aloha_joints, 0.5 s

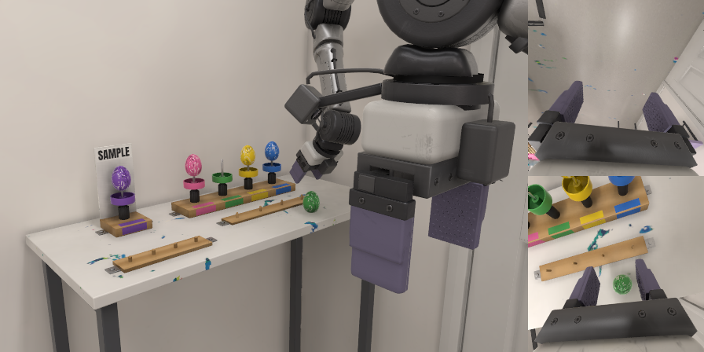R joints -38 69 -45 114 -12 -78 -19, 50 -516 99, 10 -65 -75, -99 -16 0, 57. L joints 38 51 -58 115 -123 92 -18, 422 254 262, 1 0 -100, -96 -29 -1, 94. Torso joints 634. Base. Camera 665 493 396, -43 -87 -25, -90 44 0
[0.668, 0.883, -1.020, 2.013, -2.139, 1.600, -0.311, 1.00, -0.667, 1.210, -0.779, 1.987, -0.201, -1.364, -0.331, 0.61, 0.634, 0.000, 0.000, 0.000]

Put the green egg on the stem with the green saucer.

[0.667, 0.883, -1.020, 2.013, -2.139, 1.600, -0.311, 1.00, -0.652, 1.159, -0.783, 1.972, -0.205, -1.395, -0.338, 0.61, 0.634, 0.000, 0.000, 0.000]
